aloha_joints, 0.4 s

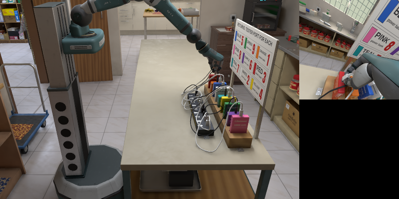R joints 12 63 70 5 20, 787 -126 155, 14 18 -97, 89 -46 5, 0, tips 10 36 124, 18 55 126, 7 45 63. Torso joints 800. Base. Camera 371 -1413 639, 3 89 -45, 100 -4 -1
[0.207, 1.100, 1.226, 0.093, 0.343, 0.00, 0.010, 0.036, 0.124, 0.018, 0.055, 0.126, 0.007, 0.045, 0.063, 0.800, 0.000, 0.000, 0.000]

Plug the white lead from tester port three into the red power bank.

[0.208, 1.095, 1.236, 0.089, 0.342, 0.00, 0.017, 0.055, 0.117, 0.020, 0.035, 0.117, 0.007, 0.045, 0.063, 0.800, 0.000, 0.000, 0.000]
